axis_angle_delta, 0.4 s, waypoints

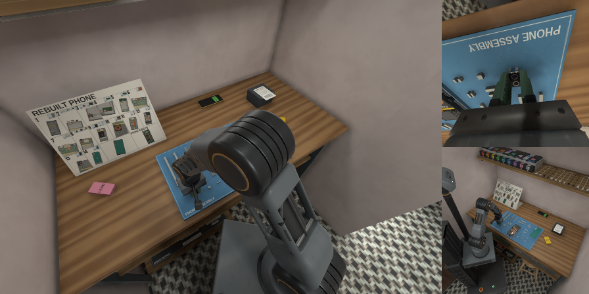R 279 333 31, 0 0 -100, -65 76 0, 19. Base. Head 10 53. Camera 13 179 696, 60 10 -80, 17 -99 0

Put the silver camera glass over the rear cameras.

position: 1.7 -0.8 2.2; gripper: 1.5
base: 0.0 0.0 0.0
